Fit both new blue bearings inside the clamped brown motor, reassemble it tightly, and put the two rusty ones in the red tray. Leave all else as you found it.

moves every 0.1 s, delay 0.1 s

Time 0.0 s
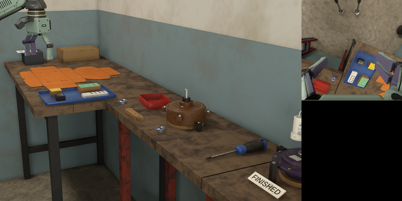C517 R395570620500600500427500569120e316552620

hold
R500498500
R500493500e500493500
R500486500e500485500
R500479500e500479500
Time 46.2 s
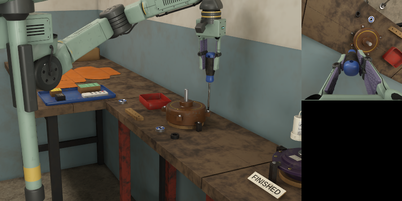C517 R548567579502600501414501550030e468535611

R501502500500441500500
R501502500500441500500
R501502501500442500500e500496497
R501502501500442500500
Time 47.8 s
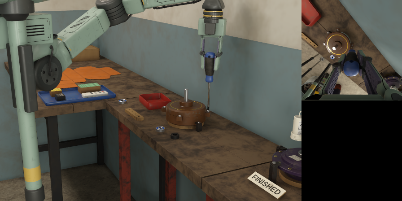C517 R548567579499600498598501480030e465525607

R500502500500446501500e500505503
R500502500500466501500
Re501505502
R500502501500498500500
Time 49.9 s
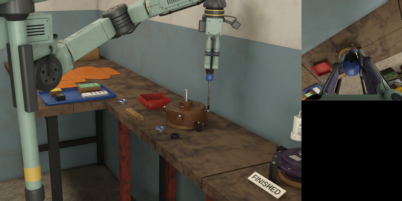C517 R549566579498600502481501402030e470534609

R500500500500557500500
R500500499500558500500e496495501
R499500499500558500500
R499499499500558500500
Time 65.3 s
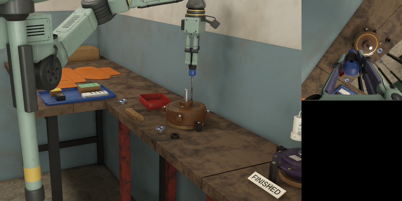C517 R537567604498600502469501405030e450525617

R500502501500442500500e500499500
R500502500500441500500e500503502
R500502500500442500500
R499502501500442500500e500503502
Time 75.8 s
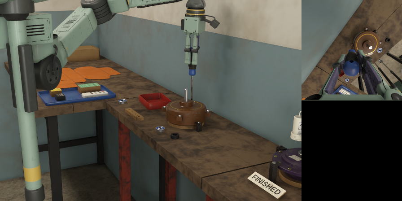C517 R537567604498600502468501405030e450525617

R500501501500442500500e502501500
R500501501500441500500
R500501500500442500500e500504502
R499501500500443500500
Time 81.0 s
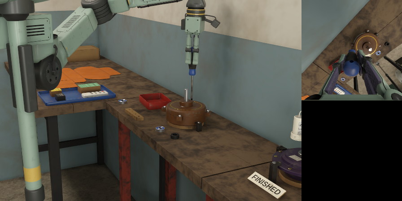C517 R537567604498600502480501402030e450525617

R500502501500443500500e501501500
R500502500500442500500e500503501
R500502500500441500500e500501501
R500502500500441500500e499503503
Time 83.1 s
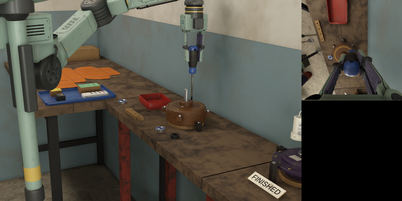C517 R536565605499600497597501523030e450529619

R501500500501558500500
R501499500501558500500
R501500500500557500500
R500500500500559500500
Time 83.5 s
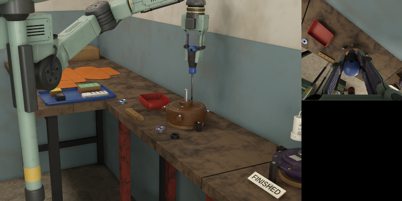C517 R536566605498600499581501441030e453533620

R500500499500557500500e501498499
R500500498500558500500
R500499499500557500500
R501500500500559500500e499498500
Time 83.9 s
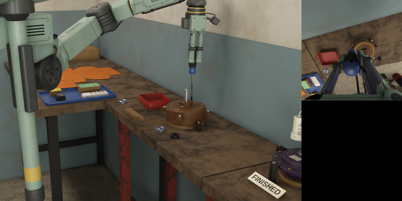C517 R537566604498600501508502400030e454534620

R500500500500559500500
R499499499500557500500
R500500499500558500500e500504502
R500500499500558501500e496496500
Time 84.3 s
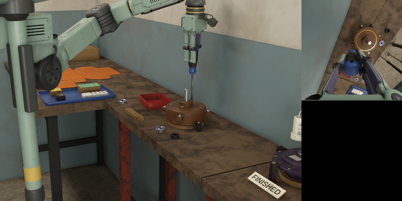C517 R536565604500600503429502430030e454535621

R499499499500557500500
R499499500500559500500
R499501501500559500500e496500502
R499501500500559500500e495496501
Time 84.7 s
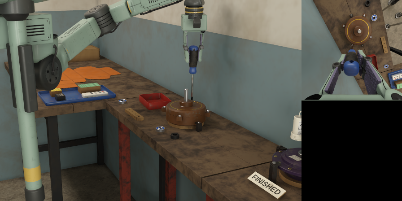C517 R536565604502600502400502508030e453536621

R499499500500557500500
R500500500500554500500e501502501
R500503500500533501500e498497500
R499505500500508500500
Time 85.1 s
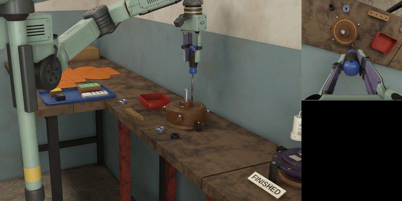C517 R536566604503600500441502580030e452536622

R500504500500478500500e495492499
R500503500500455500500
R501502500500443500500
R501502500500442500500e501494496
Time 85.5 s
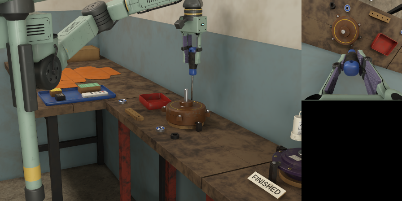C517 R536567604503600501423501564030e450532621

R501502500500441500500
R501502500500442500500
R501502501500442500500
R501502501500441500500
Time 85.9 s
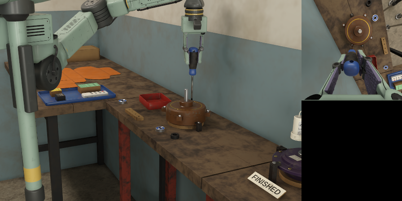C517 R536567604501600503401501484030e450528619

R501502501500442500500e501494497
R501502501500443500500e503500499
R500502501500442500500
R500502501500442500500e502502500
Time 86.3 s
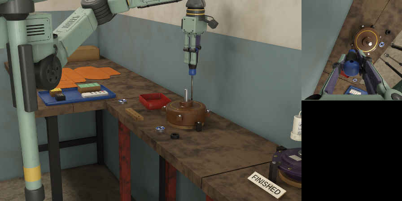C517 R537567604499600502449501414030e450525617

R500502501500442500500
R500502501500442500500e500500500
R500502500500442500500e501504502
R500502500500441500500
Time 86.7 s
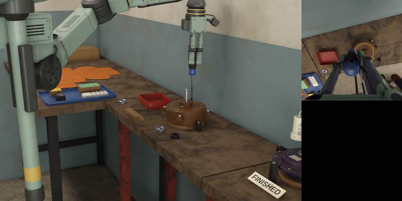C517 R537567605498600500532501405030e451525617

R500502501500442500500e499502502
R499502501500441500500
R499502500500442500500e497501502
R499502500500443500500e498505504
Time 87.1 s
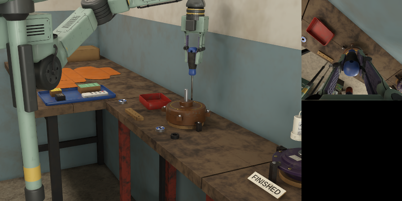C517 R536567605498600498593501464030e450525617

R499502500500442500500e498504504
R499502500500445500500
R500502500500467500500
R500502500500487500500
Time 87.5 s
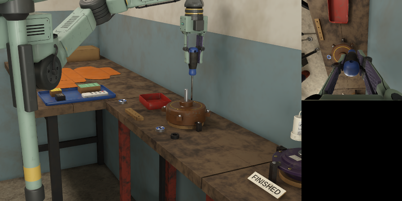C517 R536567605500600498589501545030e448525618

hold
hold
R500500500
R501499500
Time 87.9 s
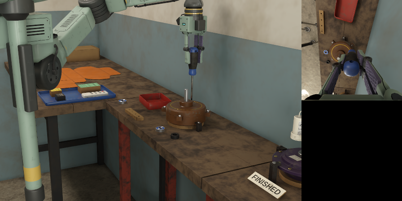C517 R536567605501600498583501555030e448524618

R500498500
R500497500
R500497500
R500497500
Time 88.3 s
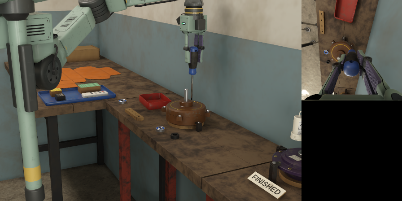C517 R536566605500600498583501555030e448524618

hold
R500498500
R500498500
R500496499
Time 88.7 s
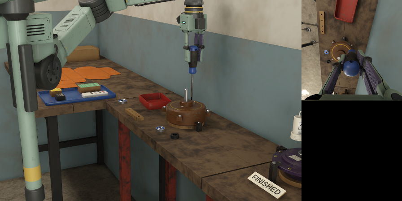C517 R536565605500600498584501555030e448523618

R500491499
R500487500500504500500
R501487501500523500500
R499490500500543500500
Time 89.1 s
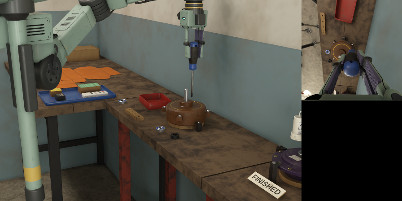C517 R536561605500600497587501550030e448522617

R493495497500553500500
R484498493500554500500
R473500488500554501500e486512513
R464500483500555501500
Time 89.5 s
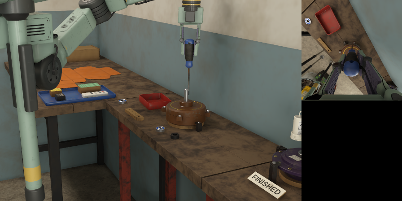C517 R531559602499600498597501474030e448525618

R461500482500554500500
R461499482500554501500
R468500485500554501500e482505508
R478500489499554501500e488501504
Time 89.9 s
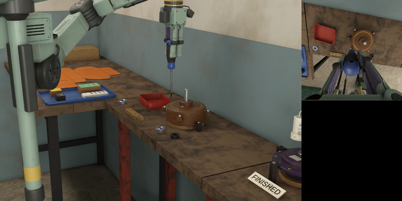C517 R515559595498600501548502412030e439530625

R489500494499555501500e493498501
R497500497500554501500e500502501
R500500499500554501500e501501500
R500500499500554500500e498498500
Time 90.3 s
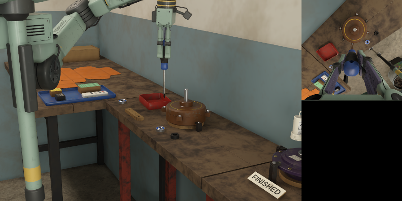C517 R511559592498600502469502405030e435531626

R500500499500554500500e498500501
R499500499500554500500e498501501
R500500500500554500500e499503501
R500499500500553500500e496499500
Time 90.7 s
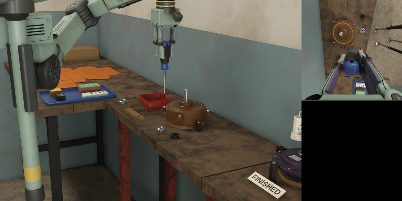C517 R511560592500600503410501457030e435531626

R499499500500554500500e497500501
R499500500500554500500e497500501
R499500500500556500500e499504502
R499501500500555501500e499502501
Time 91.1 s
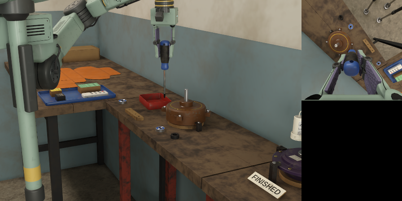C517 R511559592502600502406502535030e433531627

R499505500500555500500e497502502
R500510500500555500500e496507504
R500512501500554500500e497506503
R500512501500550500500e499508503
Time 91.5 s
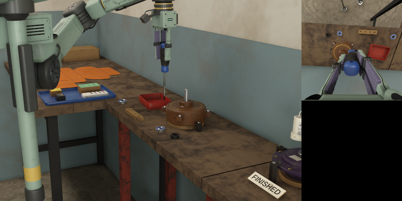C517 R510562592503600499462502592030e432533628

R499507500500531500500
R499502500500512500500
hold
hold
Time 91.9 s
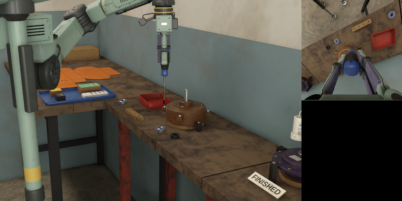C517 R510565592502600498500502600030e432536629

R501501500
R502502499
R502503499
R501504500
R500504500
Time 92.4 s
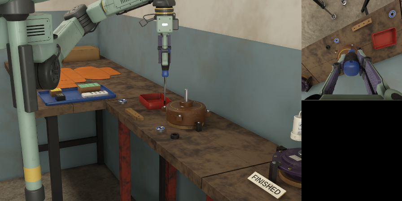C517 R511566592502600498499502600030e433536629

R500504500501496500500
R500504500501477500500
R500503500500456500500
R500502500500446499500
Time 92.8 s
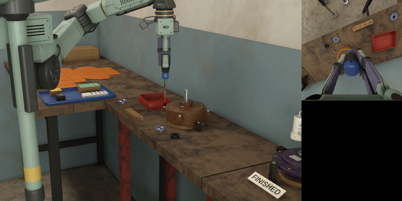C517 R511567592502600500485501599030e432535629

R501502499500444500500e490474491
R501501499500443500500e496483493
R501501499500443500500e499490495
R501501500500444500500e503499499
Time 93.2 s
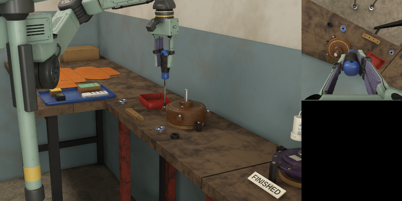C517 R511568592502600502417501556030e429527626

R501501501500444500500e503500499
R501501501500444500500e503500499
R500501501500444500500e503501500
R500501501500443500500e502499499
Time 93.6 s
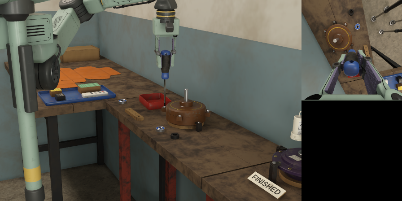C517 R511568592500600503403501476030e430526625

R500501501500444500500e503502500
R500501501500443500500e502500500
R500501501500444500500e502501501
R500501501500443500500e501502501
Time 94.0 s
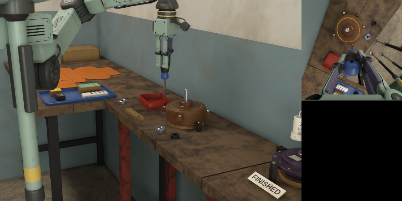C517 R511568592498600502453501412030e431525625

R500501501500444500500e500501500
R500501500500444500500e500502501
R500501500500443500500e498499500
R499501500500443500500e498503502
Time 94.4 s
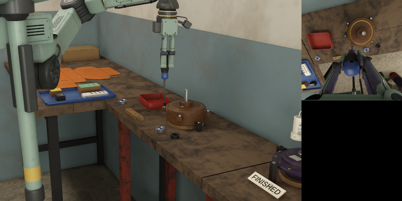C517 R511568592497600500535501406030e431526625

R499501501500443500500e497502502
R499501501500444500500e496501501
R499501500500444500500e497503502
R499501500500444500500e495502502
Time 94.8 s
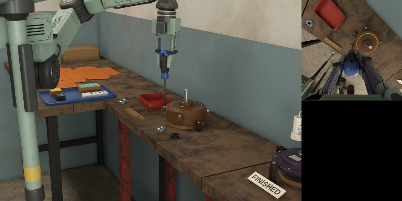C517 R511568593498600498594501465030e430526625

R500501500500447500500e498504503
R500501500500467500500
R500501500500488500500
hold
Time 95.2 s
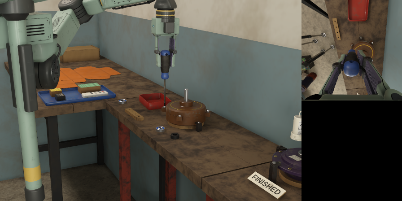C517 R511568593500600497594501533030e429527626

hold
R500498500
R501495500500505500500
R501495500500525500500e508511503
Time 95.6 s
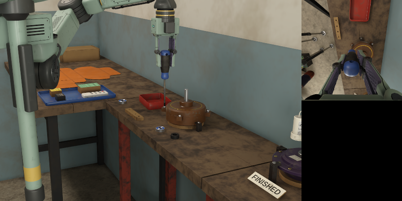C517 R511568593500600497594501535030e428526626

R501497500500546500500e514520506
R501500500500556500500
R501500500500558500500e509509502
R500500500500559500500e506503500
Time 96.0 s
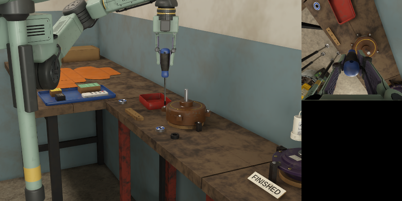C517 R511566593499600497598501480030e433533628

R500499500501558500500e503497498
R501500499500557500500e502497498
R501500499500558500500e502499499
R500500499500559500500e502501500
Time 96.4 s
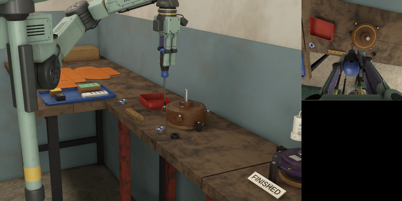C517 R511566593497600500548501412030e434533627

R500500499500558500500e501501500
R500500499500557500500e498497499
R500499500500558500500e500500500
R499499500500558500500e498501501
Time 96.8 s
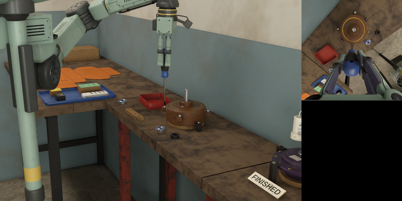C517 R511566592498600502464501407030e435533627

R500500499500559500500e499504502
R500500499500558500500e497498500
R499500499500558500500e497500501
R499500500500558500500e496501501
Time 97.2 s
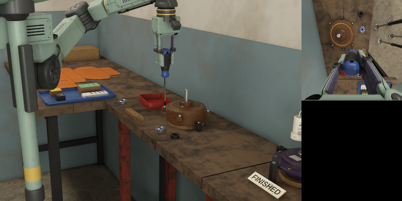C517 R511566592500600503406501467030e434533627

R499500500500559500500e498504502
R499499500500558501500e498503502
R499499500500557501500e497500501
R499500501500558500500e498502501
